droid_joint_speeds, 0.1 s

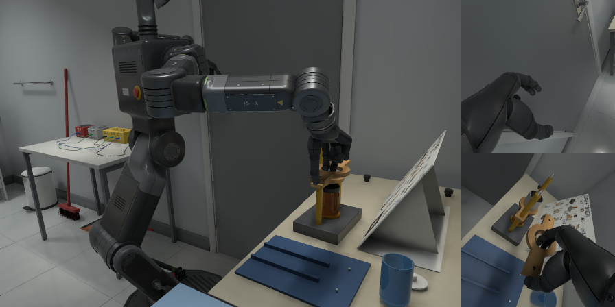R joints 104 138 -99 83 114 -76 -70, 47 -678 250, -1 0 -100, 98 21 -1, 60, tips 14 9 124, 23 84 125, 6 85 125, -10 42 56, -22 42 51. L joints -30 118 36 115 96 -48 29, 447 287 418, 0 0 -100, -95 30 0, 70, tips 15 -4 124, 24 -89 126, 6 -90 126, -10 -40 66, -22 -39 59. Torso joints 380. Base. Camera -557 -1092 503, 61 75 -27, 77 -64 -5

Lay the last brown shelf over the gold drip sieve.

[-0.24, -0.19, 0.41, 0.35, 0.03, -0.02, 0.63, 0.52, 0.000, 0.000, 0.000, 0.000, 0.000, 0.000, 0.000, 0.000, 0.000, 0.000, 0.000, 0.000, 0.000, 0.000, 0.000, 0.00, 0.00, 0.00, 0.00, 0.00, 0.00, 0.00, 0.27, 0.000, 0.000, 0.000, 0.000, 0.000, 0.000, 0.000, 0.000, 0.000, 0.000, 0.000, 0.000, 0.000, 0.000, 0.000, 0.000, 0.000, 0.000, 0.00]
